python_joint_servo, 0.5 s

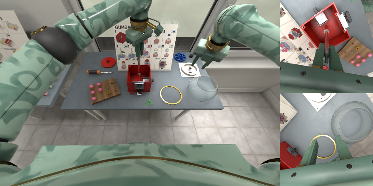R joints 85 55 -71 108 113 -120 -61, 519 -304 220, 18 -10 -98, -50 -87 0, 40. L joints 95 2 -73 62 124 -129 149, 568 -1 251, 0 1 -100, -70 71 0, 12. Torso joints 281. Base. Head 0 60. Camera 157 -1 559, 50 0 -86, -1 -100 0
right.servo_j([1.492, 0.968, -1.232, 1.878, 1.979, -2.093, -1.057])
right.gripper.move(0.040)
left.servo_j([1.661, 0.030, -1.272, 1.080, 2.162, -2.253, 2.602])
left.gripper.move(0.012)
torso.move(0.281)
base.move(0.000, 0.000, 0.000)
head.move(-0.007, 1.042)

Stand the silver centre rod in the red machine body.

left.servo_j([1.634, 0.033, -1.275, 1.091, 2.126, -2.228, 2.588])
left.gripper.move(0.000)
